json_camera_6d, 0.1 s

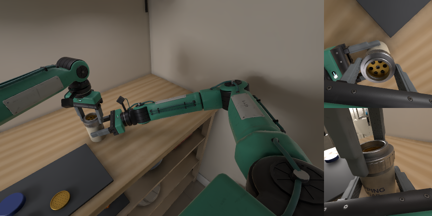R -282 85 633, -95 29 -8, -25 -59 77, 64. L -280 44 601, 0 79 61, -99 -10 14, 68. Base. Camera 504, 0 -79 -61
{"right": {"position": [-0.282, 0.085, 0.633], "rotation": [-0.176, -0.755, -0.632, -0.246, -0.588, 0.771], "gripper": 0.064}, "left": {"position": [-0.280, 0.044, 0.601], "rotation": [-0.171, 0.601, -0.781, -0.985, -0.103, 0.137], "gripper": 0.068}, "base": [0.000, 0.000, 0.000]}

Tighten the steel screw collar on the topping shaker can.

{"right": {"position": [-0.282, 0.088, 0.634], "rotation": [-0.180, -0.753, -0.633, -0.257, -0.585, 0.769], "gripper": 0.055}, "left": {"position": [-0.280, 0.043, 0.602], "rotation": [-0.179, 0.599, -0.781, -0.984, -0.108, 0.143], "gripper": 0.081}, "base": [0.000, 0.000, 0.000]}
